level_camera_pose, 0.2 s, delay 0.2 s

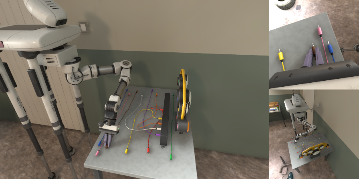R -183 752 655, -14 86 -49, -96 0 28, 11. Base. Camera 1517, -2 50 86, 100 3 0
R454688414486586451404500528011 B500500500

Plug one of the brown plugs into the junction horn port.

R460678419491586450402500518000
